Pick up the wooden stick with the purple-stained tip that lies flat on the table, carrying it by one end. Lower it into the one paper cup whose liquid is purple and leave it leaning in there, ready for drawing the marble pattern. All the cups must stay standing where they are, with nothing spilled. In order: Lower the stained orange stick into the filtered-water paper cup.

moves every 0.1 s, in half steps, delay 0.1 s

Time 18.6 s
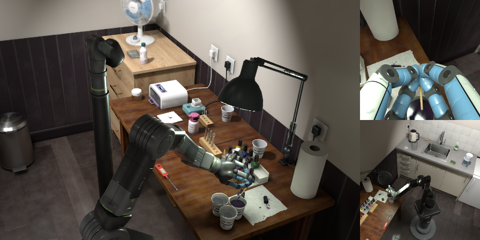C532 R574747537588547504470562428000t500493646i506499646m500507646r493500647e485656475

R493562500
R493564500
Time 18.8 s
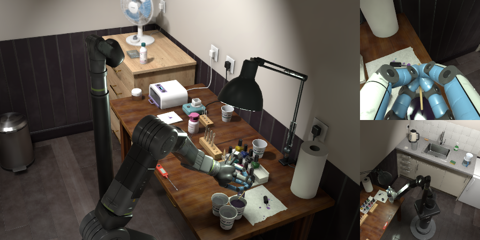C532 R574750538588547504470563428000t500493646i506499646m500507646r493500647e487658477

R493560500
R494552498
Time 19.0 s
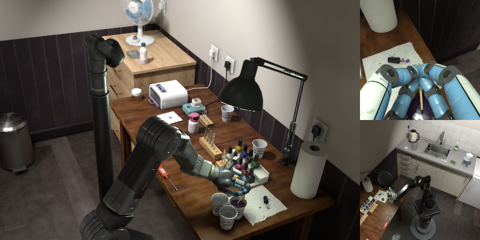C532 R573758538588547504470563428000t500493646i506499646m500507646r493500647e489660479

R494542498
R496534499
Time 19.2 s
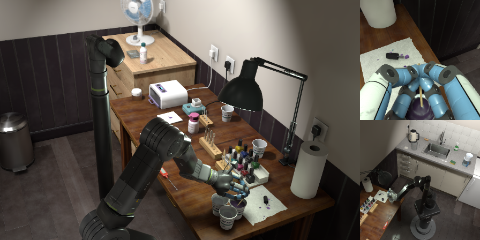C532 R572762537588547504470562428000t500493646i506499646m500507646r493500647e491662481

R497522500
R498516499
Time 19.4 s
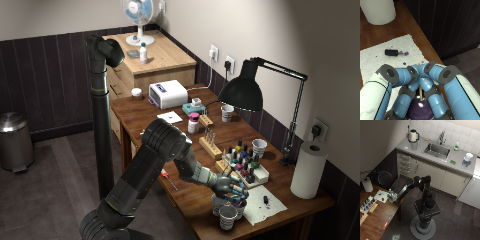C532 R572765537588547504470562428000t500493646i506499646m500507646r493500647e493664482

hold
R500504500
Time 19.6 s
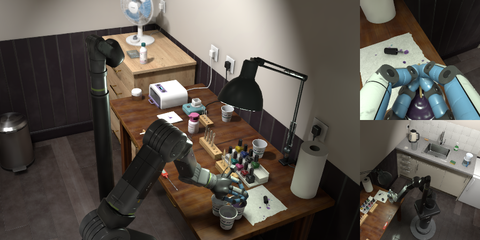C532 R572766537588547504470563428000t500493646i506499646m500507646r493500647e494665483

hold
hold
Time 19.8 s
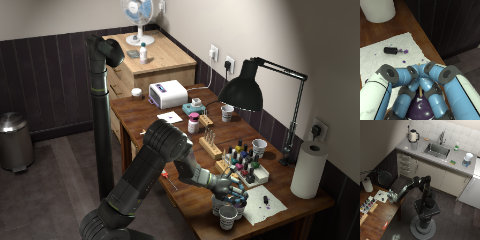C532 R572766537588547504470563428000t500493646i506499646m500507646r493500647e494665483

hold
hold
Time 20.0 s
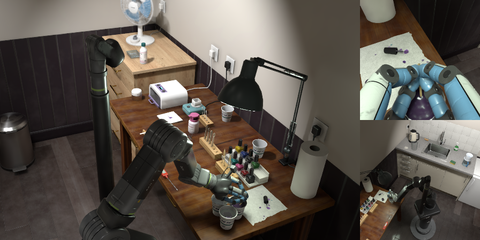C532 R572766537588547504470563428000t500493646i506499646m500507646r493500647e494665483

Rt500519488i473501480m500472480r529500480
Rt500509493i485501489m500485489r516500489
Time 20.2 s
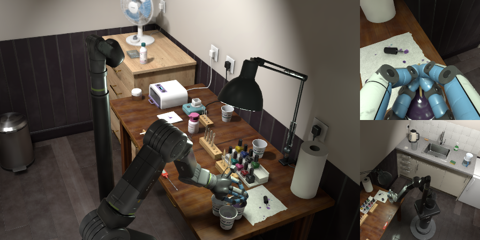C532 R572766537588547504470563428000t500493646i506499646m500507646r493500647e494665483

Rt500497499i502501498m500502498r499500498
Rt500491500i509501500m500509500r492500500
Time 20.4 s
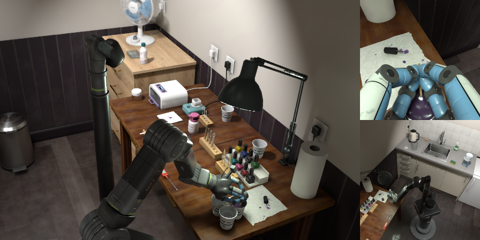C532 R572766537588547504470563428000t500493646i507498646m500507646r493500646e494665483

Rt500492501r491499501
Rr493499501
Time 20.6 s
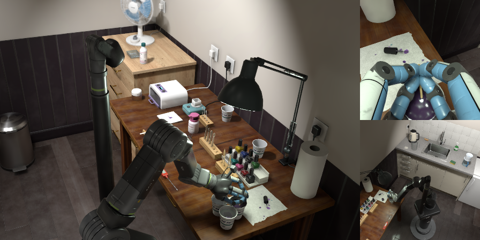C532 R572766537588547504470563428007t500488646i511499645m499511645r489501646e494665483

Rr497500501
Rr499500500
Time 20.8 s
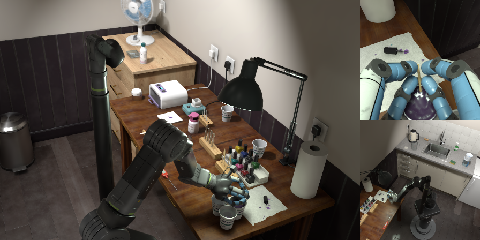C532 R572766537588547504470563428015t500485646i515499646m499515646r484500647e494665483

hold
hold
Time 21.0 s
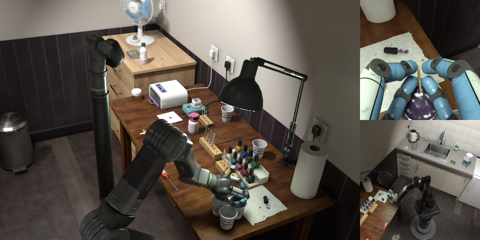C532 R572766537588547504470563428015t500484646i515499646m499515646r484500647e494665483

R491482499t500499500i502501500m501502500r499500500
R481464499t500493500i508501500m501507500r493500500
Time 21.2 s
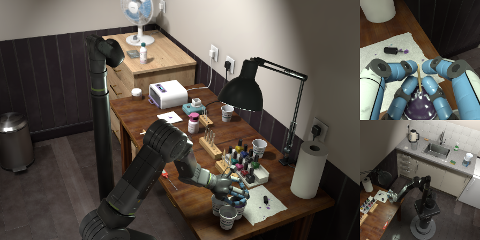C532 R572766537588547504470563428015t500484646i515499646m499516646r484500647e494665483

R470438498t500488500i513500500m500513500r488500500
R462424498t500484500i517500500m500517500r483500500
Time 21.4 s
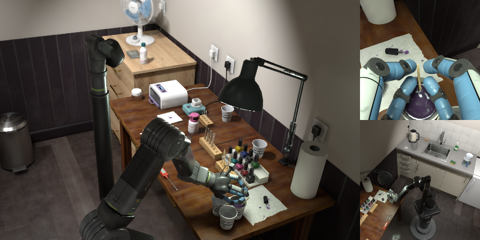C532 R570763537588547504470563428023t500480646i519500646m500519646r481500646e492663482

R458414497t500483500i518500500m500518500r482500500
R458414497
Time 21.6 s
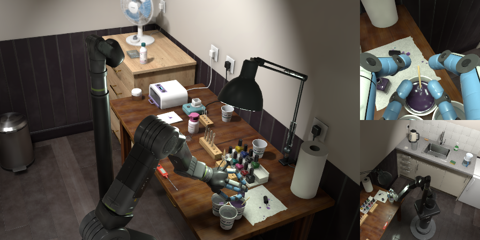C532 R567756537588547504470563428043t500470647i529500646m500529646r471500646e488659479

R462420498
R468430497
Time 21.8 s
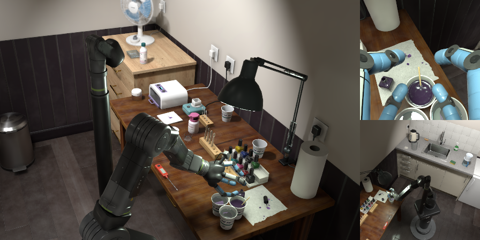C532 R564750537588547505470563428057t500463647i536500646m500536646r464500646e482655475

R474448499t500499500
R483464500
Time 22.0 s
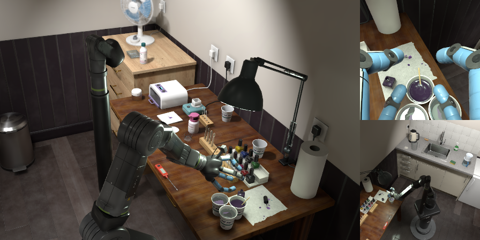C532 R560742537588547504470563428062t500461646i539500646m500539646r461500646e477652472

R490482500
hold
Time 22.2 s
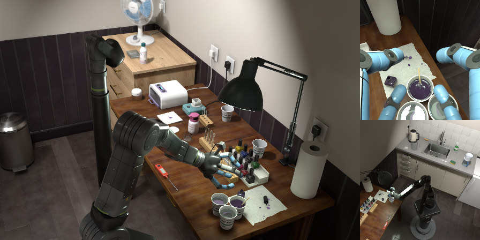C532 R558739537588547504470563428062t500461646i539500646m500539646r461500646e474651470

R500498500
hold
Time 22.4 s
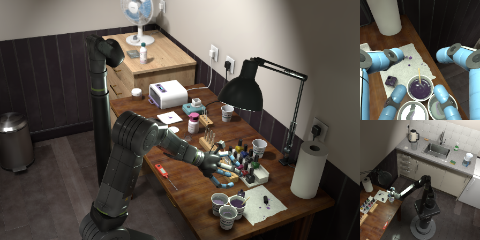C532 R558738537588547504470563428062t500461646i539500646m500539646r461500646e474650470

hold
R500500500
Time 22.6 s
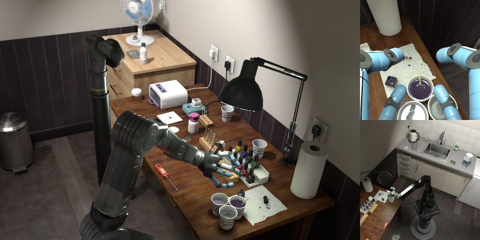C532 R558738537588547504470563428062t500461646i539500646m500539646r461500646e474650470

hold
hold
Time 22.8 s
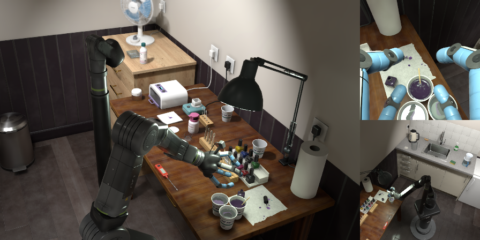C532 R558738537588547504470563428062t500461647i539500646m500539646r461500646e474650470

hold
hold
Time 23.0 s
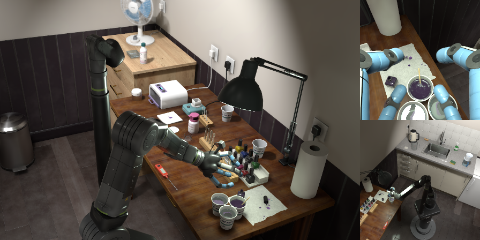C532 R558738537588547504470563428062t500461646i539500646m500539646r461500646e474650470

hold
hold
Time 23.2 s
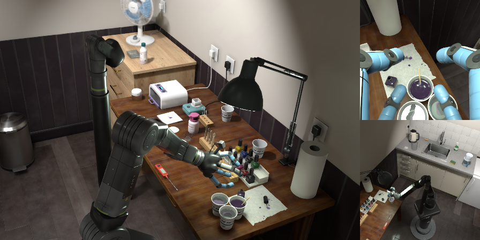C532 R558738537588547504470563428062t500461647i539500646m500539646r461500646e474650470

hold
hold
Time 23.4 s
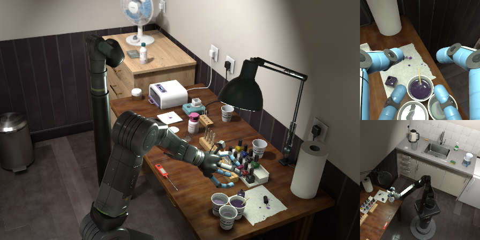C532 R558738537588547504470563428062t500461646i539500646m500539646r461500646e474650470

hold
hold
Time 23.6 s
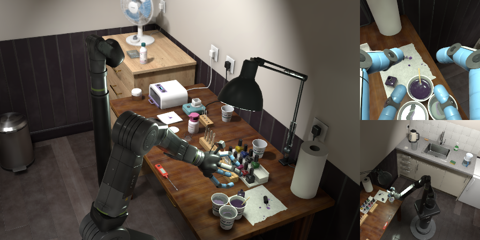C532 R558738537588547504470563428062t500461647i539500646m500539646r461500646e474650470

hold
hold
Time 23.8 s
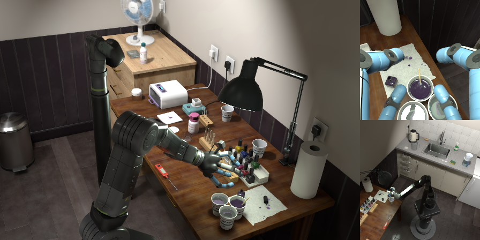C532 R558738537588547504470563428062t500461647i539500646m500539646r461500646e474650470

hold
hold
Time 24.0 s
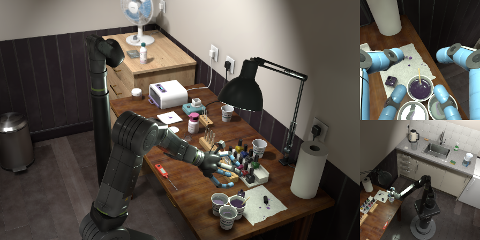C532 R558738537588547504470563428062t500461647i539500646m500539646r461500646e474650470

done
